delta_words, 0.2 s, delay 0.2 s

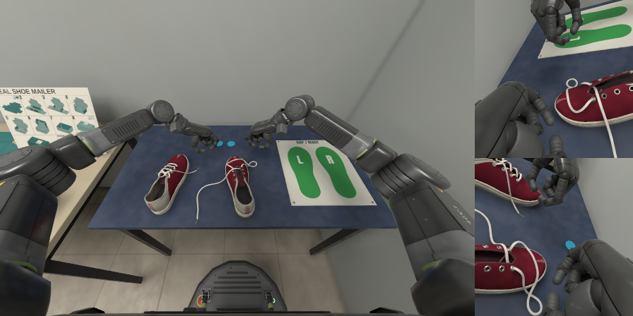R 80 451 444, -4 100 -8, -88 0 48, 3, tips 17 34 106, 18 60 108, 6 43 74, -10 40 66, -21 39 60. L -116 464 438, 16 96 -20, -85 3 -52, 6, tips 18 -32 106, 18 -62 108, 7 -44 74, -10 -40 66, -21 -39 60. Base. Head 0 46. Camera 602, 0 76 65, 100 0 0

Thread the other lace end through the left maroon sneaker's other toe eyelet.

R right 0 open 1t500500499i500500500m500500500r500500499l500500499 L right 41 down 23 near 2 tipnear 13 ccw 6 tipright 12 close 1t500500500i500501500m500500500r500500500l500500500 B500500500
